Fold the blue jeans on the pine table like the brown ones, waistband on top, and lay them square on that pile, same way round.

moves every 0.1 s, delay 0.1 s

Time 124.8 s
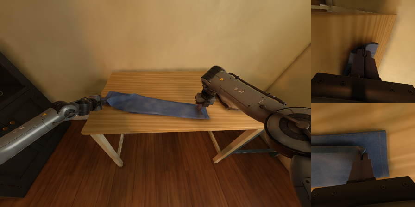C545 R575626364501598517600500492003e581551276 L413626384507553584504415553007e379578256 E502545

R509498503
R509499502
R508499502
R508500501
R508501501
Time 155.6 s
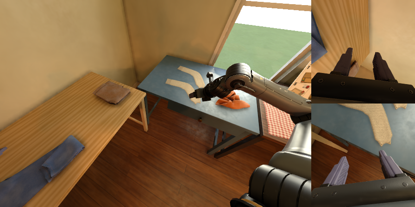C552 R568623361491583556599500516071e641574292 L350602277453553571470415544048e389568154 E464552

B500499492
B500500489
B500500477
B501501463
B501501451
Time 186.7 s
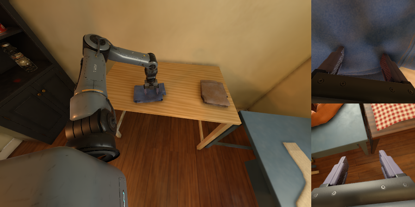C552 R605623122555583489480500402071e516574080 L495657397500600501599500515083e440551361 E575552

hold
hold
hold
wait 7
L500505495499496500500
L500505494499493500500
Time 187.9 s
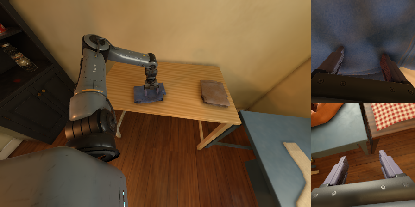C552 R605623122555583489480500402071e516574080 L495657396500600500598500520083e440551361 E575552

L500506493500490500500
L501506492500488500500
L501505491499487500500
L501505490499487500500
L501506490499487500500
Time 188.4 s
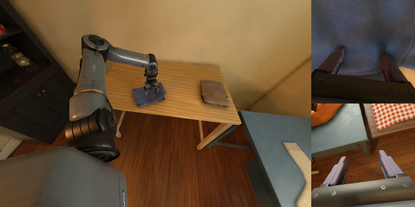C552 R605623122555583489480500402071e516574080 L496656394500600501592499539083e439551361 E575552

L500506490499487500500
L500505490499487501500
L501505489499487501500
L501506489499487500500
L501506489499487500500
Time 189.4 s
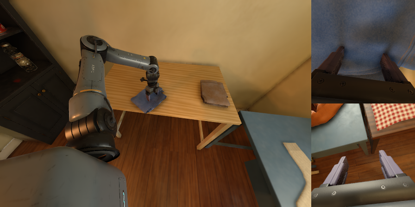C552 R605623123555583489480500402071e516574080 L497656386500600501565499576083e437552360 E575552

L502506487499487500500
L502505486498487500500
L502505486498487500500
L502506486499487500500
L502506486499487500500
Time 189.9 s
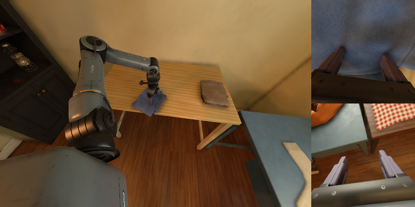C552 R605623122555583489480500402071e516574080 L499657381500600501545499589083e437553360 E575552

L502505486499488500500
L502505485499488500500
L502506485499487500500
L502506486499488500500
L502505488499490500500
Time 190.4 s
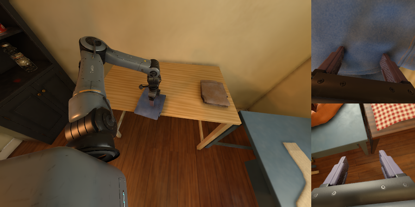C552 R605623122555583489480500402071e516574080 L500657376500600501524499597083e436553360 E575552

L501505490499493500500
L500506492499496500500
hold
hold
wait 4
L500502497
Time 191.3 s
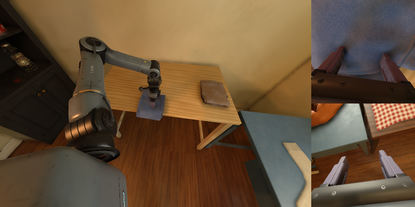C552 R605623122555583489480500402071e516574080 L500657374500600501518499598083e436553360 E575552

L500499499
L500496499
L500492499
L500487499
L500483500
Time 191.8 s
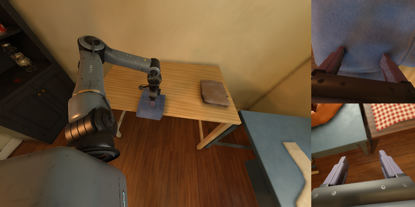C552 R605623122555583489480500402071e516574080 L500652374500600500517500598084e436551360 E575552

L500478500
L500474500
L500470500e498479493
L500468500e499474491
L500467500e501470489
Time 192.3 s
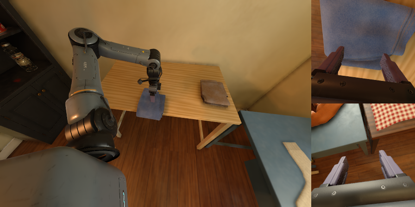C552 R605623122555583489480500402071e516574080 L500637374500600500517500599084e434542356 E575552

L500467500e500472488
L500469500e499479490
L500473500e500481490
L500480500e502481490
L500487500e502485492
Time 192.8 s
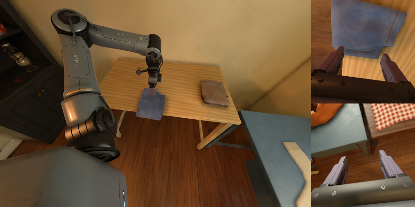C552 R605623122555583489480500402071e516574080 L500622374500600500517500599084e434529350 E575552

L500494500
L500498500
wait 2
B500500501
B498500505
B495499512
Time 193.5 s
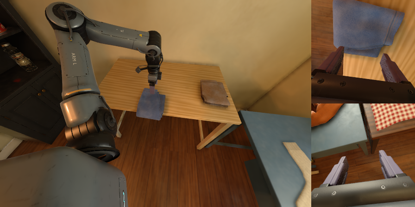C552 R605623122555583489480500402071e516574080 L500620374500600500517500599084e433527349 E575552

B492498521
B489498531
B486497539
B483497547
B480496554
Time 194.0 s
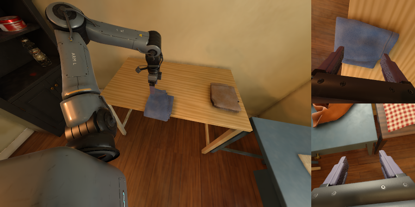C552 R605623122555583489480500402071e518574081 L500620374500600500517500599084e430527348 E575552

B478495560
B476494566
B474494571
B473494574
B472493577
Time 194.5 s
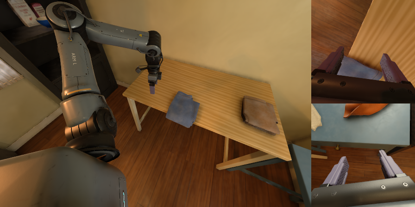C552 R605623122555583489480500402071e518574081 L500620374500600500517500599084e429527348 E575552

B471493580
B471493581
B471493580
B472493579
B472493577
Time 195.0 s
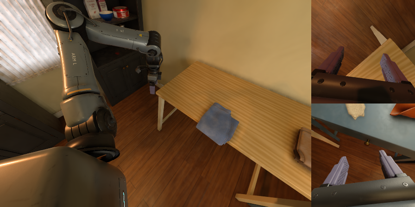C552 R605623122555583489480500402071e519574081 L500620374500600500517500599084e429527348 E575552

B473494574
B475494569
B477494564
B479495559
B481496553
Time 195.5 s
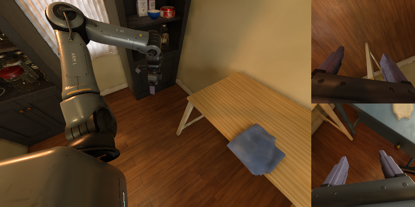C552 R605623122555583489479500402071e518574081 L500620374500600500517500599084e430527348 E575552

B484497545
B487498536
B490498528
B492498520
B496499511
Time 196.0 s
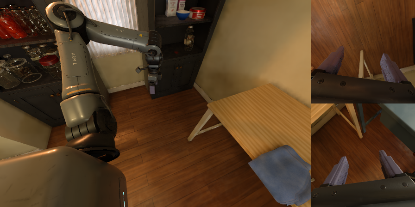C552 R605623122555583489480500402071e516574080 L500620374500600500517500599084e433527349 E575552

hold
hold
hold
hold
hold
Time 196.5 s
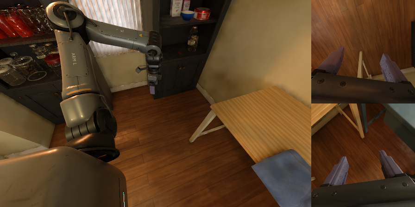C552 R605623122555583489480500402071e516574080 L500620374500600500517500599084e434527349 E575552

E488499
E465499
E435498
E404498
E378497
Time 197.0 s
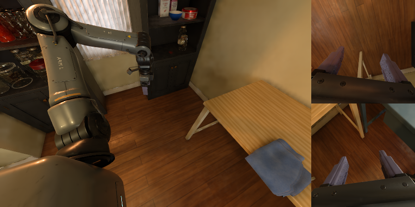C552 R622623141556583498497500400071e541574084 L475620371500600500500500600084e414527335 E565552

E357497
E345497
E342497
E348496
E362497
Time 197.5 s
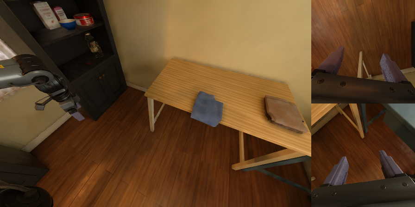C551 R649623251540583539569500428071e634575154 L382621308500600500429500570084e365528239 E519551

E384497
E413498
E447499
hold
hold
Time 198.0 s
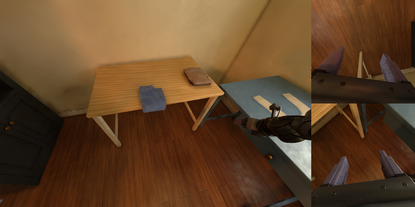C550 R618624321515583554596500473071e654575229 L359621235500600500403500524084e379528167 E489550

hold
hold
hold
hold
R490504501502501503500
R478508503504502507503
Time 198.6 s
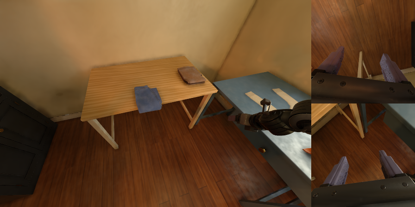C550 R615624324513582555596502474071e654575232 L359621232500600500403500522084e380528165 E488550

R468512505506503511500
R461515506507504514500
R458516506508505515500
R456516507508504515500
R456516507508504516500
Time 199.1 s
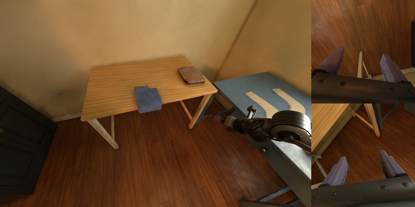C550 R594632327498576565590529468074e653573235 L359621232500600500403500522084e380528165 E488550

R457515507508504516503
R458515507508504515500
R458515508509504515500e493497520
R458515509509504515500e491503524 Le500501500
R458514509508504515503e488507528
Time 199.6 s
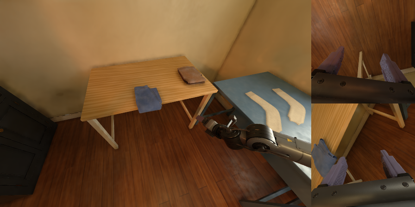C550 R571640331484563576575557468077e650571245 L359621232500600500403500522084e381528165 E488550

R455515510508504516500e483511534
R456515510508504515500
R459514510508504515500
R460514510508504515503
R460514512509505514500e463533538
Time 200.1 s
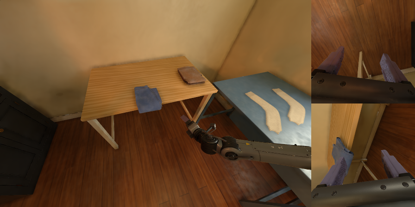C550 R548649336475546585553580472083e637580266 L359621232500600500403500522084e380528165 E488550

R459514512509505514500e457538536
R459514513508504514500e453535533
R460513514508504513504
R461512515508504513500
R461512516507504513500
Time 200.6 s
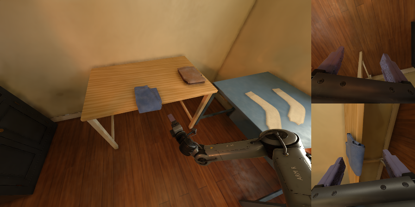C550 R526656343473526593528594481087e612599281 L359621232500600500403500522084e380528165 E488550

R462512518507504513500
R463512519507504512505e451529506
R464511522506504511500e453525503
R467509525505503510500e458521500
R477507522503502507500
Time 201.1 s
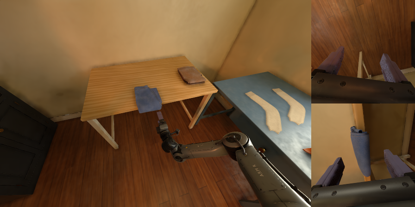C550 R506662354476510596505600491092e587614284 L359621232500600500403500522084e380528165 E488550

R487503517502501503500
R495501510
R499500504500500500500
hold
hold
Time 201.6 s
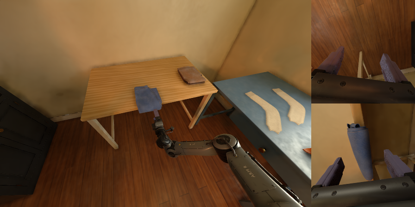C550 R502663359476507597502600493092e582616283 L359621232500600500403500522084e380528165 E488550

R498499505
R496498511
R494496517
R493495521
R493497522
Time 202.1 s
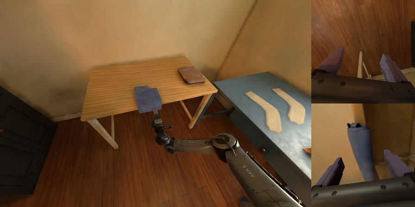C550 R500662366476507597502600493092e580616284 L359621232500600500403500522084e380528165 E488550

R494498523
R495499523
R495500522e488497503
R496500517
R497499512500500500494
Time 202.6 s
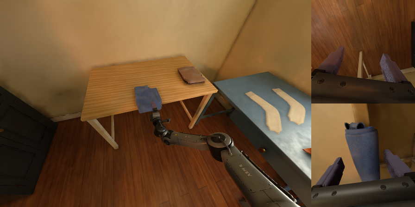C550 R497661378476507597502600493092e574615285 L359621232500600500403500522084e380528165 E488550

R498497506
R500495501
R500493500
R501493500
R500493500500500500494
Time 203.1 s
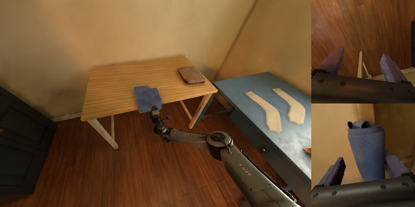C550 R497658379476507597502600493086e574614286 L359621232500600500403500522084e380528165 E488550

R500493500
R500492501500500500494
R500492501
R500493500500500500494
R500494500
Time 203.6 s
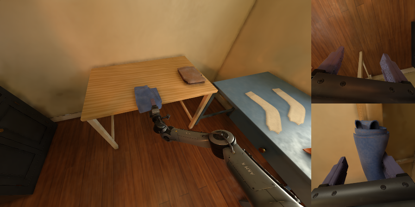C550 R497654379476507597502600493069e576612287 L359621232500600500403500522084e380528165 E488550

R500493500500500500494
R500493501
R499496501500500500494
hold
R500499500501500500494
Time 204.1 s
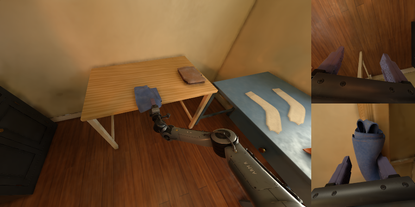C550 R496652380476508597502600493057e577611287 L359621232500600500403500522084e380528165 E488550

hold
R500500501500500500494
hold
hold
hold
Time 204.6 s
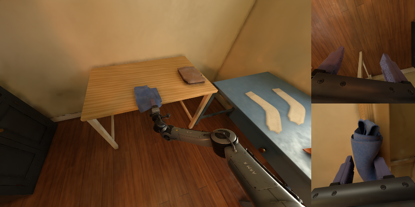C550 R497652380477507597502600493045e577611287 L359621232500600500403500522084e380528165 E488550

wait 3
R499499504
R498500508
R497500510
R497499510
R498499508
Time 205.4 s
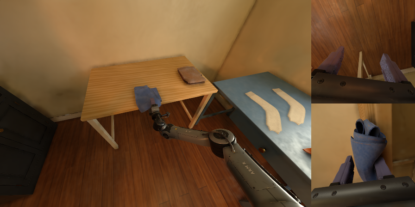C550 R495652383477507597502600493045e575611287 L359621232500600500403500522084e380528165 E488550

R499500505
R500500503
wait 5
R500499501
hold
hold
hold
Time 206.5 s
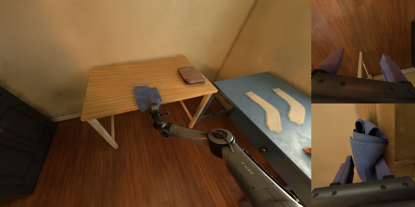C550 R495652385476507597502600493045e574611287 L359621232500600500403500522084e380528165 E488550

hold
R499501501500500500492
R499502501
R500503500
R500503500
R500503500500500500493
R500503500
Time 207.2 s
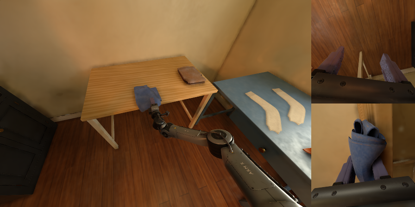C550 R495653385476508597502600493031e573612287 L359621232500600500403500522084e380528165 E488550

R500503501500500500493
R500503501
R500502501501500500493
hold
R500500500500500500493
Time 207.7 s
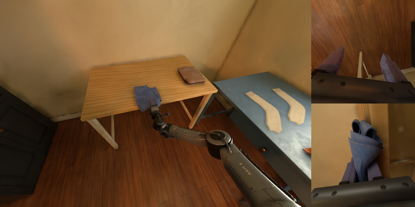C550 R495655385476507597502600493022e572613286 L359621232500600500403500522084e380528165 E488550

hold
hold
hold
R500500501500500500493
R500500501500500500504
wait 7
R500493501
R500486502e505490505
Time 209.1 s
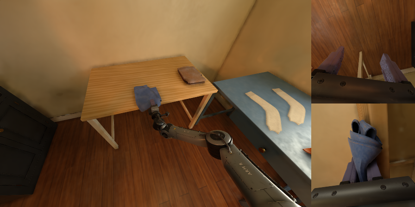C550 R495655385476507597502600493020e573612287 L359621232500600500403500522084e380528165 E488550

R500482503
R499482504
R499482503
R500482503501500500500
R500482504
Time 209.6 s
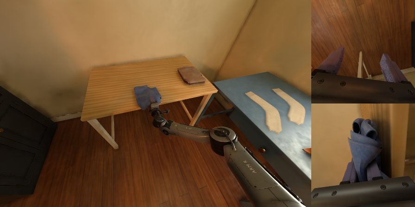C550 R495646386476507597502600493020e576607289 L359621232500600500403500522084e380528165 E488550

R498481505502500501500
R498481506
R498481506
R499480507501500500500
R499480508502500500500
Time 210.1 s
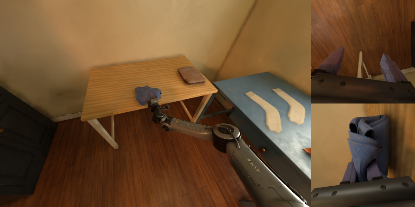C550 R494636389476505597501600495020e577604291 L359621232500600500403500522084e380528165 E488550

R498481508
R498481507e500489505
R499487505501500501500
hold
hold
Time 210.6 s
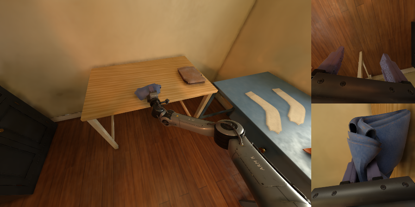C550 R493627393476504597501600496020e577600292 L359621232500600500403500522084e380528165 E488550

hold
hold
hold
hold
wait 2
R499489505
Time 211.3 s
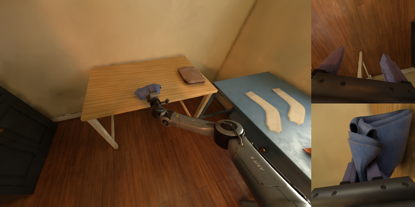C550 R493627392476504597500600496020e577600292 L359621232500600500403500522084e380528165 E488550

R498478510
R497474513
R497476512
R497476510
R498477509
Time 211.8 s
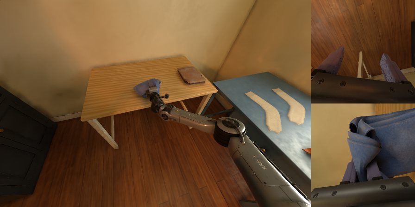C550 R492617398476504597500600496020e576596294 L359621232500600500403500522084e380528165 E488550

R498478508
R498478508
R499479507
R499480507
R499481506
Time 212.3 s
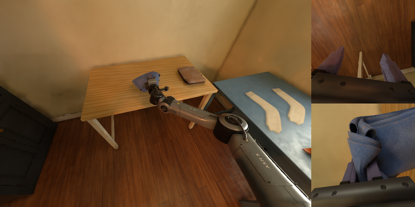C550 R491605402476504597501600496020e575591295 L359621232500600500403500522084e380528165 E488550

R498480506
R498481505
R499483504e500489502
R499490502e500493501
R500496501e500498500
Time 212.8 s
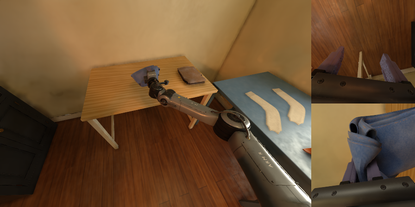C550 R490596404476503597500600497020e575587296 L359621232500600500403500522084e380528165 E488550

hold
hold
hold
hold
hold
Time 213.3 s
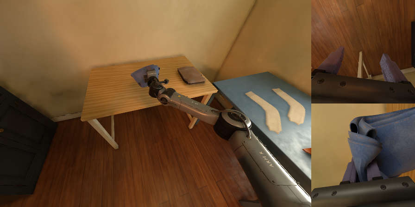C550 R490596404476504597501600496020e575587296 L359621232500600500403500522084e380528165 E488550

hold
hold
hold
hold
hold
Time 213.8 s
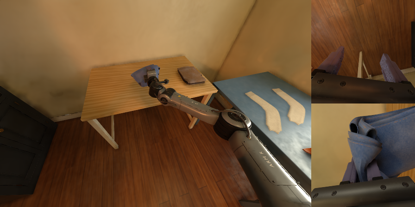C550 R490596404476504597501600496020e575587296 L359621232500600500403500522084e380528165 E488550

hold
hold
hold
hold
hold
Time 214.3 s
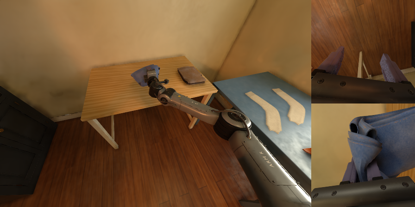C550 R490596404476504597501600496020e575587296 L359621232500600500403500522084e380528165 E488550

hold
hold
hold
hold
hold
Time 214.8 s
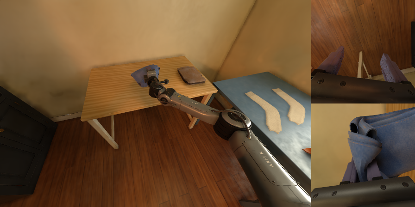C550 R490596404476504597501600496020e575587296 L359621232500600500403500522084e380528165 E488550

hold
hold
hold
hold
hold
